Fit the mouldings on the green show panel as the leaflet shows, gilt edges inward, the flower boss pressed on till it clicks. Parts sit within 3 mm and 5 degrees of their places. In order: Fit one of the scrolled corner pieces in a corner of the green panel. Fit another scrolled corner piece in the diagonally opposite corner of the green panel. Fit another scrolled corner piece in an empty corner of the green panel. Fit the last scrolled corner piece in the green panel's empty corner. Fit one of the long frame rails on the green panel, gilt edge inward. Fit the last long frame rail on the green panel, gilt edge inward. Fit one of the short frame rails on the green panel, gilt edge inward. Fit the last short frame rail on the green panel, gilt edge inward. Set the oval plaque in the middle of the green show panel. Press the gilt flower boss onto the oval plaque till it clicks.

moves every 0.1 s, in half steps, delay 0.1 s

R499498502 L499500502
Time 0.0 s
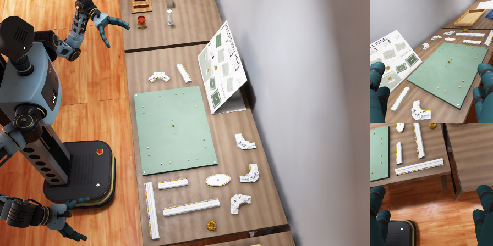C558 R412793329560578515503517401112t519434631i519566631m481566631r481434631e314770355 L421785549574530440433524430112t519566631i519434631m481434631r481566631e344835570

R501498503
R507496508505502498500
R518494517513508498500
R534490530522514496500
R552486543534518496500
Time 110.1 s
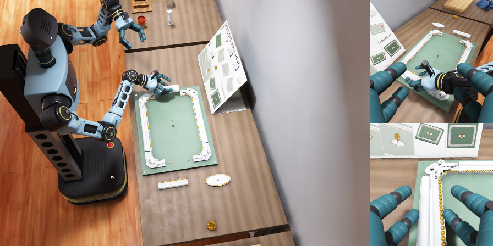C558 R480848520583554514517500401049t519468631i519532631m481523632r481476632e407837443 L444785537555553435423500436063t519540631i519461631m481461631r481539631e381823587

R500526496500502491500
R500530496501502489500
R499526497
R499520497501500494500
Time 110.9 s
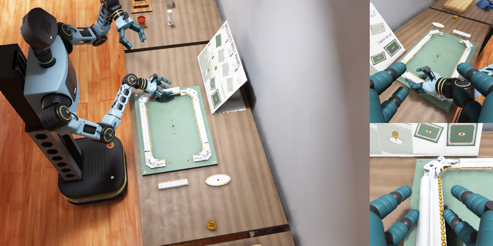C558 R481855520587548514516499401049t519468631i519532631m481523632r481476632e405838441 L444785537555553435423500436063t519540631i519461631m481461631r481539631e381823587

hold
hold
R499500497
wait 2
R497506496500498500500
R497512494500496500500
R497518494
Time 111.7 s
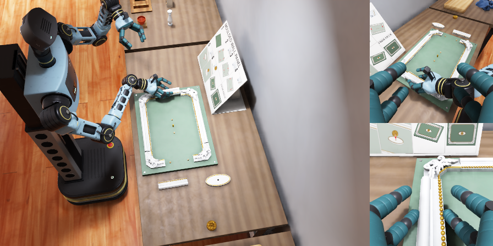C558 R481856519586548515517499401049t519468631i519532631m481523632r481476632e405838441 L444785537555553435423500436063t519540631i519461631m481461631r481539631e381823587

R498518495
R497516496
R498514499
R498514499
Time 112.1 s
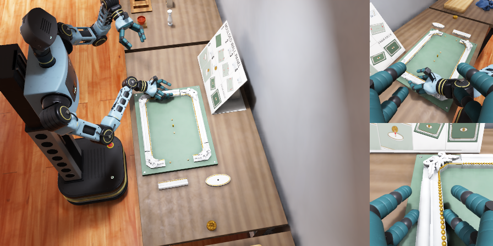C558 R481858519586548515518499402049t519468631i519532631m481523632r481476632e404839440 L444785537555553435423500436063t519540631i519461631m481461631r481539631e381823587

R498514499
R499512497
hold
hold
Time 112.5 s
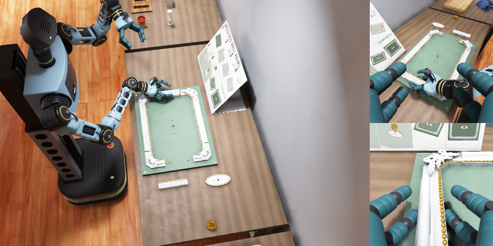C558 R481859519586548515518499402049t519468631i519532631m481523632r481477632e404839440 L444785537555553435423500436063t519540631i519461631m481461631r481539631e381823587

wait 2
R496502498
R496500498
R495500497
hold
R495502497
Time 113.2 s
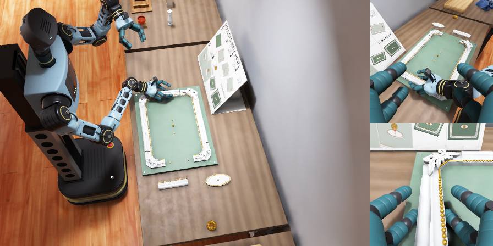C558 R480860519586548515518499402049t519468631i519532631m481523632r481477632e404839440 L444785537555553435423500436063t519540631i519461631m481461631r481539631e381823587

R495504497
R496504498
hold
R498504499
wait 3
Rm500498499r500502499
Rm500499500r500499500
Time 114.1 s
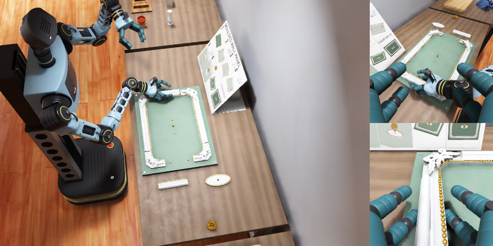C558 R480860519586548515518499402049t519468631i519532631m481524632r481476632e404839440 L444785537555553435423500436063t519540631i519461631m481461631r481539631e381823587

Rt500498500i500502500m500502500r500498500
Rt500496500i500504500m500503500r500497500
Rt500499500i500501500
Rt500501500i500499500
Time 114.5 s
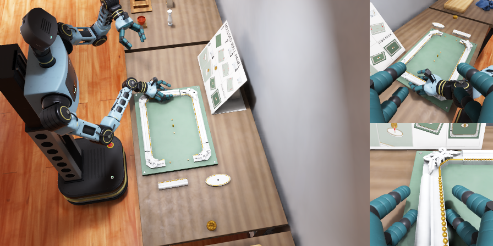C558 R480860519586548515518499402051t519466631i519534631m481527632r481473632e404839440 L444785537555553435423500436063t519540631i519461631m481461631r481539631e381823587

Rr500498500
R499498497r500499500
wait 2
Rm500507499r500493499
Rm500506499r500494499
R499496497r500496499
R499488497m500501499
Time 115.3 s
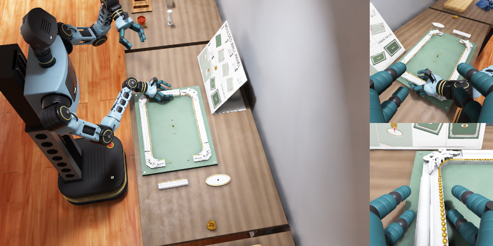C558 R480860519586548515518499402050t519467631i519533631m481532632r481468632e404839440 L444785537555553435423500436063t519540631i519461631m481461631r481539631e381823587

R499478497e510496498 L497500501
R498466499e512494499 L497500501500502500500
R498458499
R498450499 L496498500
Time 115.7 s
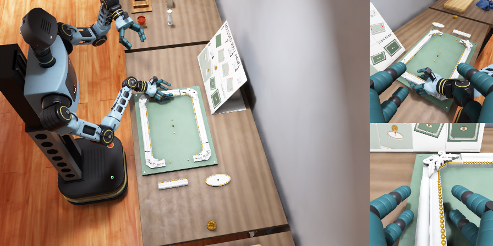C558 R480857519586548515518499402050t519467631i519533631m481533631r481467631e405838440 L444785537554553435423500436063t519540631i519461631m481461631r481539631e381823587

R501448498501500503500 L496498498
R502450496499500506500
R504458497500500509500
R505466498500500509500
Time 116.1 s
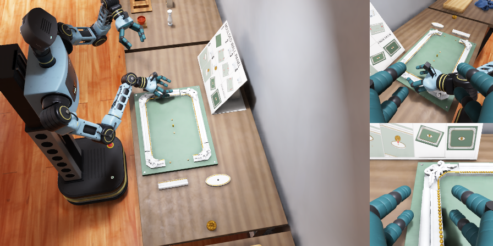C558 R481849519585550515518500402050t519467631i519533631m481533631r481467631e407837441 L444785538554553434423500436063t519540631i519461631m481461631r481539631e381823587

R505474498
R504482497500500504500
R502488496
hold
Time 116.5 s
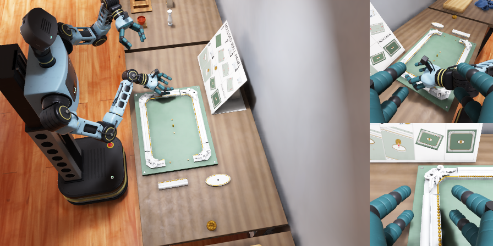C558 R482845519583553515518500402050t519467631i519533631m481533631r481467631e408836442 L444785538554553434423500436063t519540631i519461631m481461631r481539631e381823587

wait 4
L497500496
hold
hold
hold
R496506498
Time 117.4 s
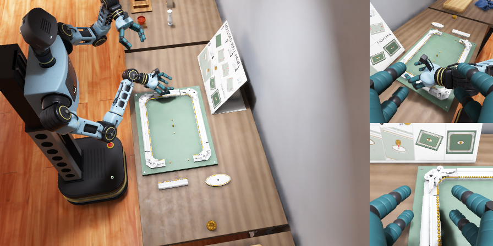C558 R482844519583554515518500402050t519467631i519533631m481533631r481467631e408836442 L444785537554553434423500436063t519540631i519461631m481461631r481539631e381823587

R496516498e502500496
R494530499499502502500e499502497
R494538499
R496542498
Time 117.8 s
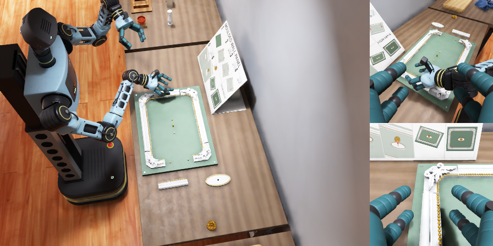C558 R481848519583554514517500402050t519467631i519533631m481533631r481467631e408837442 L444785537554553434423500436063t519540631i519461631m481461631r481539631e381823587

R496542498
R496540498 L497498496
R496536498
R499528497
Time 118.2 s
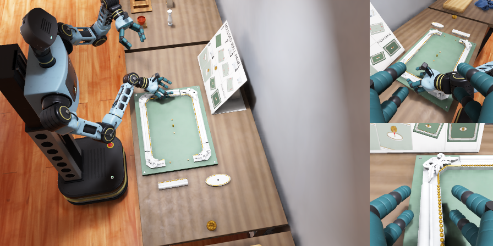C558 R481855519583554514517500401050t519467631i519533631m481533631r481467631e406838442 L444785537554553434423500436063t519540631i519461631m481461631r481539631e381823587

R499520497
hold
hold
hold
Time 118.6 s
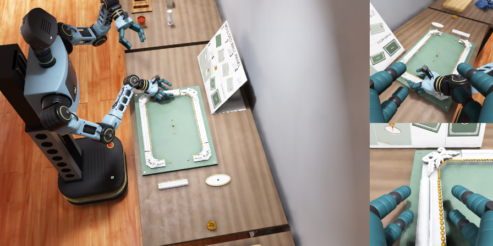C558 R481858519583554514517500401050t519467631i519533631m481533631r481467631e405838441 L444785537554553434423500436063t519540631i519461631m481461631r481539631e381823587

hold
Rm500487500r500513500
hold
hold
Rm500493500r500506500
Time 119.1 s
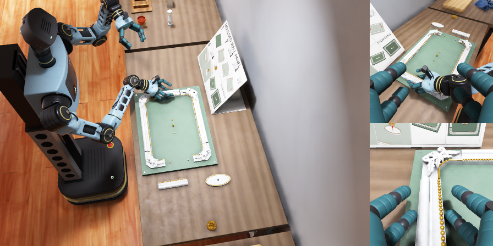C558 R481858519583554514517500401050t519467631i519533631m481524631r481475632e405838441 L444785537554553434423500436063t519540631i519461631m481461631r481539631e381823587

Rm500490499r500510499
Rm500486498r500515497
R498500499m500483496r500518495
Rm500481494r500519494
Rr500519494
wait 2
R499494497
R499486497
R499474497
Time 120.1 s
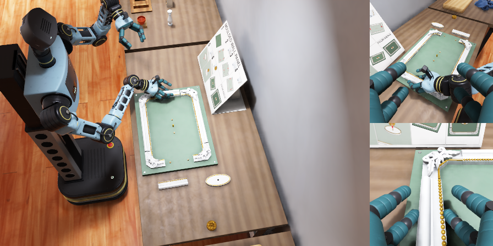C558 R481858519583554514517500401050t519467631i519533631m481523633r481476632e405838441 L444785537554553434423500436063t519540631i519461631m481461631r481539631e381823587

R498464499
R498458499e512492502
R498458499501500498500e512492502
R497464496e509494500
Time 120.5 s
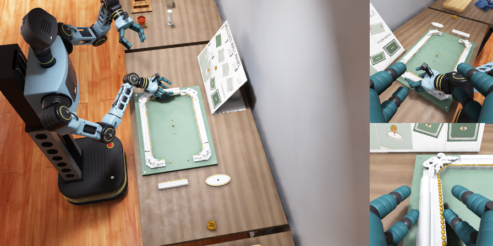C558 R481852519583554514517500402050t519467631i519533631m481523633r481476632e407837442 L444785537554553434423500436063t519540631i519461631m481461631r481539631e381823587

R497474496504502497500e504496500
R497490496505502496500
R496504498
R496516498505500496500
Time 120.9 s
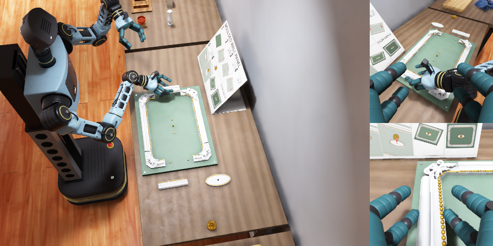C558 R481849519584553515517501401050t519467631i519533631m481523633r481476632e407837441 L444785537554553434423500436063t519540631i519461631m481461631r481539631e381823587

R496522498
R499524497
R499524497
R499522497
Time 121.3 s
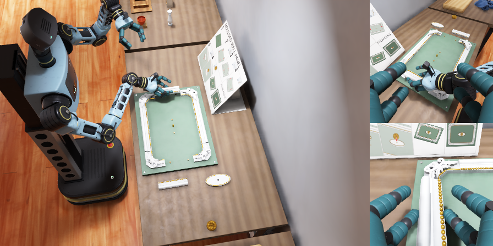C558 R481852519584551516517503401050t519467631i519533631m481523633r481476632e406838441 L444785537554553434423500436063t519540631i519461631m481461631r481539631e381823587

R497516496
hold
R499504497
R498500499
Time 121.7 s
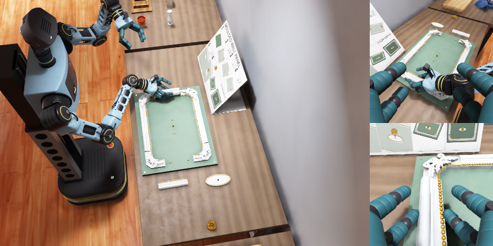C558 R481855519584551516517503401050t519467631i519533631m481523633r481476632e405838440 L444785537554553434423500436063t519540631i519461631m481461631r481539631e381823587

hold
hold
hold
R496504498
R496512498500502500500
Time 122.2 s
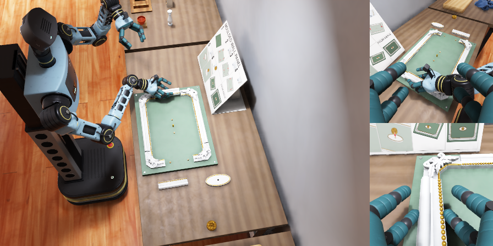C558 R481855519584551516517503401050t519467631i519533631m481523633r481476632e405838440 L444785537554553434423500436063t519540631i519461631m481461631r481539631e381823587

R496516498
R496516498
R496514498
R496514498
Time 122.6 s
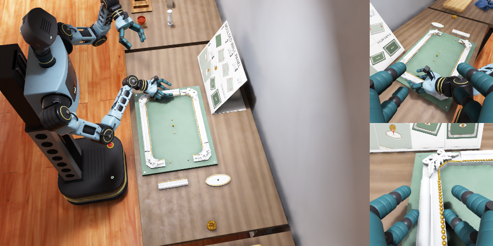C558 R481858519585551515516502401050t519467631i519533631m481523633r481477632e404839441 L444785537554553434423500436063t519540631i519461631m481461631r481539631e381823587

R497514496
R497516496
hold
hold
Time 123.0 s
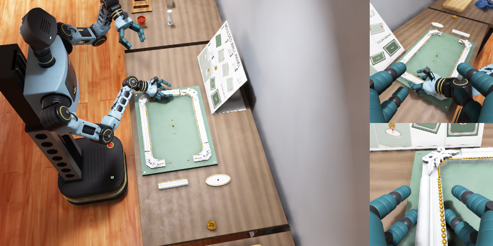C558 R480859519585551515516503401050t519467631i519533631m481523632r481476632e404839441 L444785537554553434423500436063t519540631i519461631m481461631r481539631e381823587

R499506497
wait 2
Rm500497499r500503499
Rm500499500r500501500
Rt500499500i500501500m500501500r500499500
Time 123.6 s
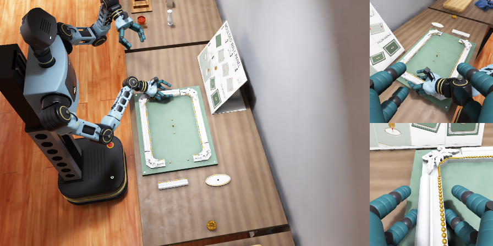C558 R480860519585551515516503401050t519467631i519533631m481524633r481476632e404839441 L444785537554553434423500436063t519540631i519461631m481461631r481539631e381823587

Rt500496500i500504500m500503500r500498500
Rt500499500i500501500r500498500
Rt500502500i500499500
hold
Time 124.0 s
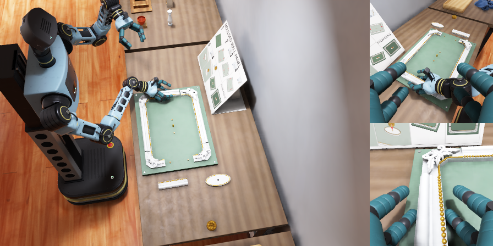C558 R480860519585551515516502401054t519465631i519535631m481525632r481473633e404839441 L444785537554553434423500436063t519540631i519461631m481461631r481539631e381823587

Rt500502500i500498500m500503500
Rt500498500i500502500m500514499r500489499
R499498497t500497500i500502500m500516499r500490499
R499496497m500516498r500493499
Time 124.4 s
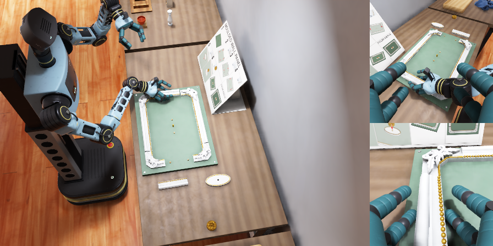C558 R480860519585551515516502401052t519466631i519534631m481530632r481468632e404839441 L444785537554553434423500436063t519540631i519461631m481461631r481539631e381823587

Rr500498499
Rm500502499
Rm500496500
R496494498m500494501
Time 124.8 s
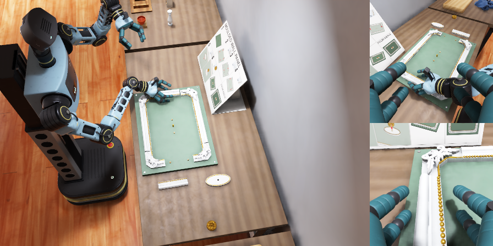C558 R481860519584551515516502401055t519464631i519535631m481541630r481464631e404839441 L444785537554553434423500436063t519540631i519461631m481461631r481539631e381823587

R495492497
R495490497
R495490497
R496492498
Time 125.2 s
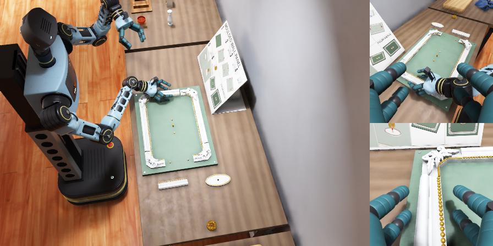C558 R480859519584551515516502401055t519464631i519535631m481536631r481464631e404839440 L444785537554553434423500436063t519540631i519461631m481461631r481539631e381823587

hold
hold
hold
Rm500485500r500515500
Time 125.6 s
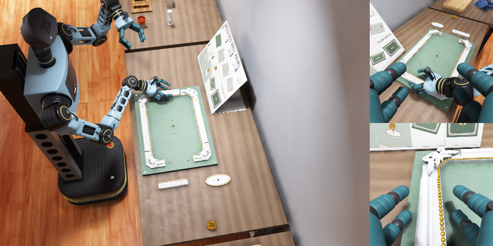C558 R480858519584551515516502401055t519464631i519535631m481536631r481464631e404839441 L444785537554553434423500436063t519540631i519461631m481461631r481539631e381823587

hold
Rm500486500r500514500
hold
Rm500491499r500508499
